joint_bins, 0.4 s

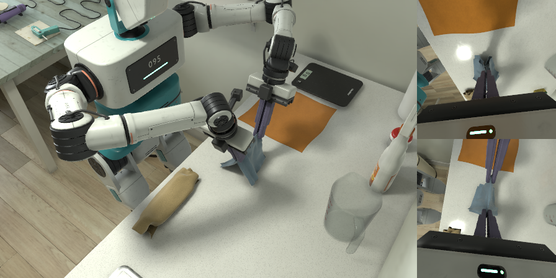R joints 115 28 -107 93 -59 66 -33, 475 -23 1014, 2 35 -93, 100 3 3, 4. L joints 99 40 -85 100 -73 80 -27, 470 85 1015, 4 -36 -93, 100 5 3, 4. Torso joints 338. Base. Camera 864 -595 1837, -44 51 -74, 77 64 -3

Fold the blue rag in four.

139 124 130 115 136 138 123 13 138 123 134 117 131 136 127 0 128 128 128 128
